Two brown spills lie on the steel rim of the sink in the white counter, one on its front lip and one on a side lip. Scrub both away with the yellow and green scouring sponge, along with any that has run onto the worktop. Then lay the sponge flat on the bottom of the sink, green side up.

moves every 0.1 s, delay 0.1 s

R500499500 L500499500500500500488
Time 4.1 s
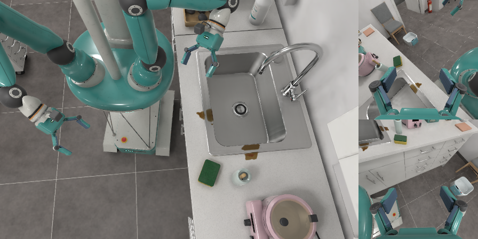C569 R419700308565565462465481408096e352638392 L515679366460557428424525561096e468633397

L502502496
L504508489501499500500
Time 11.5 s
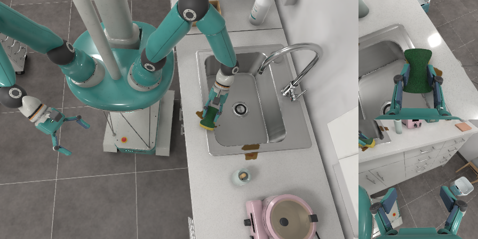C569 R418700308566565462465482408096e352638392 L536746354477578442408501539040e511641400

L498502524
L497502523
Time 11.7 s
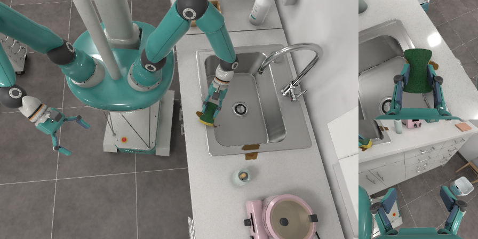C569 R418700308566565462465482408096e352638392 L535746359477578442408501538040e510641401

L489502514
L481502504
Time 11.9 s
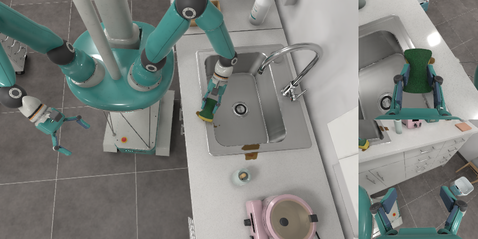C569 R419700308566565462465481408096e352638392 L534746362477578442408501538040e508640402

L476502499
L476502495
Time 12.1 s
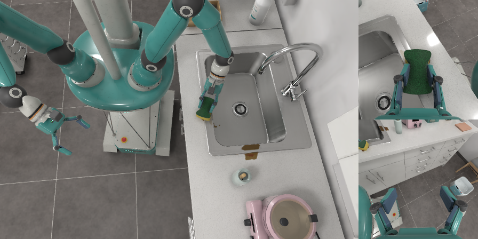C569 R418700308565565462465481408096e352638392 L529746362477579443408501538040e506639402

L485502484
L496502472
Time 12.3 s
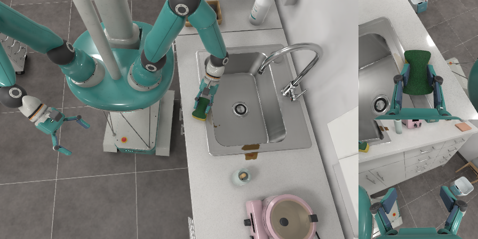C569 R418700308566565462465481408096e352638392 L526746359477579443408501539040e504638402

L502502465
L503502468
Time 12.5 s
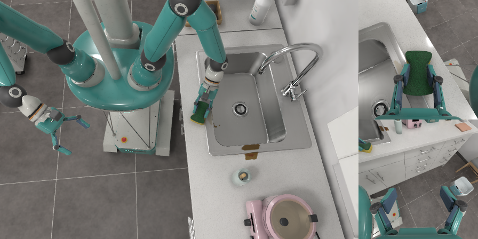C569 R418699308566565462465481408096e352638392 L526746352476579443408501539040e506639401

L501502492
L500501518
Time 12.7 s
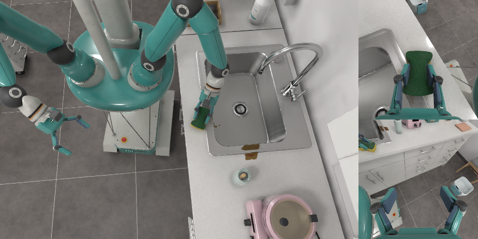C569 R418700308566565462465481408096e352638392 L526746349476579443408500539040e507639401

L499501532
L500502531501500500500
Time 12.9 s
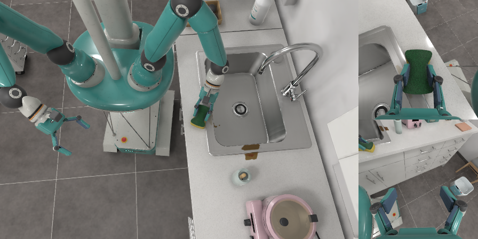C569 R418700308566565462465482408096e352638392 L526746356477578443408501539040e505639402

L507502509
L514502485
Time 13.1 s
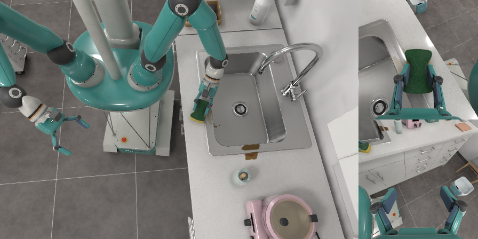C569 R418700308566565462465482408096e352638392 L526746359476579443408501539040e504638402

L518502473
L519502470
